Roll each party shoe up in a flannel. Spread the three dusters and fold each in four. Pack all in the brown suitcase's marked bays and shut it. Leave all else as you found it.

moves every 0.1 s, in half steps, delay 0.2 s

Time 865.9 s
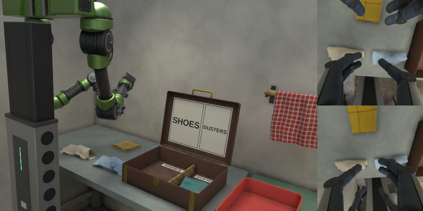C513 R437621683492599490581500441038t500472645i512527647m488527646e439593599 L423621663508599510581500442038t500528645i512473647m488473647e337600626

R500548497e502552501 L500550497e502552501
R500550497e500552500 L500552497e502552501
R500550497e502552501 L500550497e502552501
R500552497e500552500 L498550499e502552501
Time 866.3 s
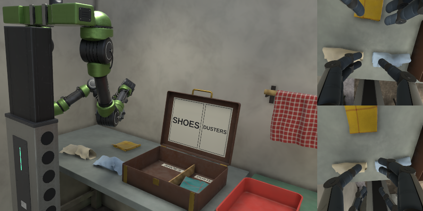C513 R437630683492599490581500441038t500472645i512527647m488527646e439602599 L423630663508599510581500442038t500528645i512473647m488473647e337609626

R500550497e502552501 L498548499e502552501
R498550499e500552503 L498550499e502552501
R498550499e500552503 L500550497e502552501
R498550499e500552503 L500550497e502552501
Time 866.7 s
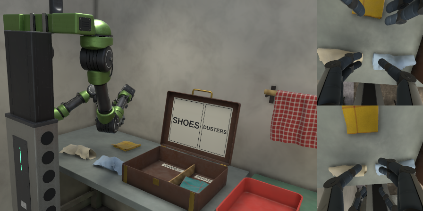C513 R437639683492599490581500441038t500472645i512527647m488527646e439611599 L423639663508599510581500442038t500528645i512473647m488473647e337618626

R500552497e500552500 L500552497e502552501
R500550497e502552501 L500550500e502552501
R500550497e500552500 L500552500e502552501
R498550499e502552501 L498552499e502552501
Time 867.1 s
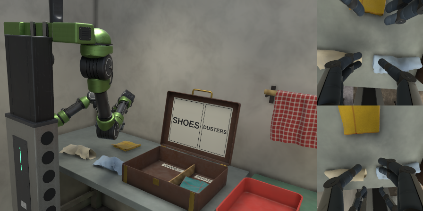C513 R437648683492599490581500441038t500472645i512527647m488527646e439620599 L423648663508599510581500442038t500528645i512473647m488473647e337627626

R498550499e500552503 L500550497e502552501
R498548499e500552503 L500548497e502552501
R500542497e502550504 L500542497e505552504
R500532497e501544506 L498532499e506546505
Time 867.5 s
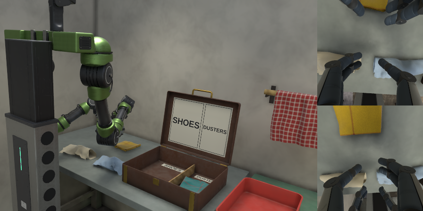C513 R437657683492599490581500441038t500472645i512527647m488527646e439629599 L423657663508599510581500442038t500528645i512473647m488473647e337636626

R500520497e502530504 L498520499e505532504
hold
L500504497
hold
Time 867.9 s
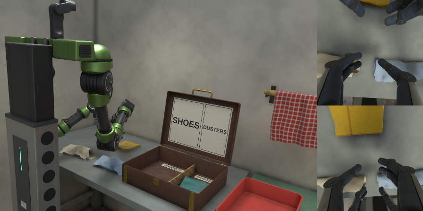C513 R437662683492599490581500441038t500472645i512527647m488527646e439637599 L423662663508599510581500442038t500528645i512473647m488473647e338644626

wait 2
R511502511 L510500510
R523502526 L522500524
R535502540 L535500537
R543502546 L541500545
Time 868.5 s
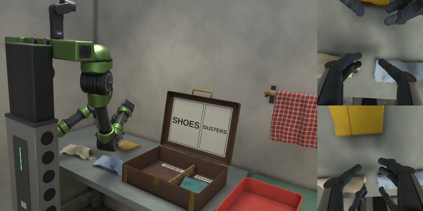C513 R437662683492599490581500441038t500472645i512527647m488527646e439637600 L423663663508599510581500442038t500528645i512473647m488473647e338645627

R548504552 L548502549
R552504553 L551504552
R556506556 L554506554
R556506556 L556506556
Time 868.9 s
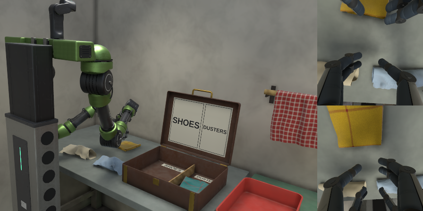C513 R444663691492599490581500441038t500472645i512527647m488527646e442634607 L430663671508599510581500442038t500528645i512473647m488473647e346645632

R557510554 L556510556
R555514553 L557514554
R553518549 L552518550
R548520542 L549520545
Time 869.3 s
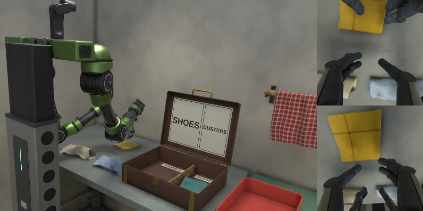C513 R454664701492599489581500441038t500472645i512527647m488527646e447627616 L439664681507599510581500442038t500528645i512473647m488473647e356643639

R542520535 L543520539
R534518528 L537518531
R522512517 L523512520
hold
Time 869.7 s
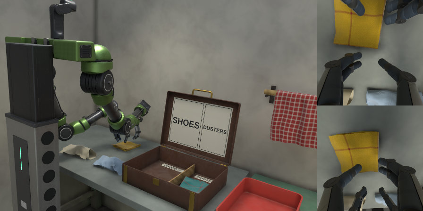C513 R463668709492599489581500441038t500472645i512527647m488527646e452620624 L448668689507599510581500442038t500528645i512473647m488473647e364641645

hold
R498498499
hold
R500500500 L500500497
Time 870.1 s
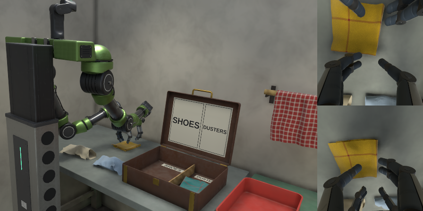C513 R466670712492599490581500441038t500472645i512527647m488527646e454618626 L451670692508599510581500442038t500528645i512473647m488473647e366640647

R506502502500502500500 L504504501502502501500
R512508504500504500500 L509510505503504502500
R517512508502504501500 L514516508505506504500
R519518507502504501500 L517520511505506504500
